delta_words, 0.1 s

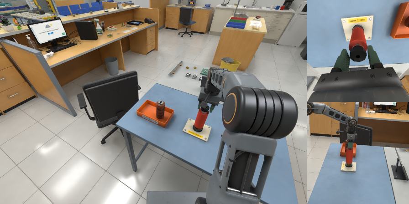R 276 491 499, 0 100 -1, -91 0 41, 49. Base. Camera 694, 0 67 74, 100 0 0

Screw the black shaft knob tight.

R right 0 ccw 29 B500500500
